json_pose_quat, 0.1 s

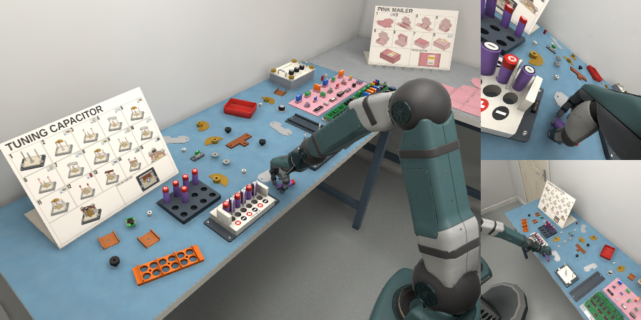R 531 -262 15, 0 0 -100, 86 -51 0, 15, tips 14 26 125, 15 68 125, 6 43 74. Base. Camera 183 582 797, 40 -69 -60, -85 -52 3
{"arm": {"position": [0.531, -0.262, 0.015], "rotation": [0.003, 0.868, 0.496, 0.000], "gripper": 0.015, "thumb": [0.014, 0.026, 0.125], "index": [0.015, 0.068, 0.125], "middle": [0.006, 0.043, 0.074]}, "base": [0.000, 0.000, 0.000]}

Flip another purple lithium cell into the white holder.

{"arm": {"position": [0.531, -0.262, 0.014], "rotation": [0.003, 0.868, 0.496, -0.001], "gripper": 0.010, "thumb": [0.015, 0.032, 0.125], "index": [0.015, 0.063, 0.125], "middle": [0.006, 0.044, 0.074]}}
